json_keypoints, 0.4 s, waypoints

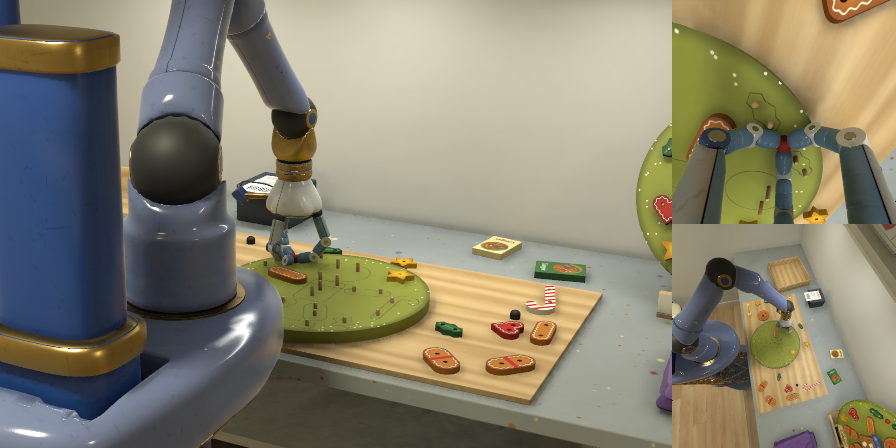R 540 93 27, 0 0 -100, 99 -17 0, 10, tips 0 -13 132, 12 6 131, -12 6 131. Base. Camera -1008 -715 650, 86 41 -30, 43 -90 2
{"arm": {"points": [539.7, 93.0, 147.5, 524.7, 95.4, 27.5, 554.6, 90.4, 27.5], "thumb": [0.0, -13.2, 131.6], "index": [11.7, 5.9, 131.3], "middle": [-11.6, 6.4, 131.0]}, "base": [0.0, 0.0, 0.000]}

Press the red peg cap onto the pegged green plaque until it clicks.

{"arm": {"points": [539.6, 93.0, 148.6, 525.6, 95.3, 28.6, 554.0, 90.5, 28.6], "thumb": [0.0, -13.8, 131.2], "middle": [-11.6, 6.3, 131.1]}, "base": [0.1, 0.1, 0.000]}
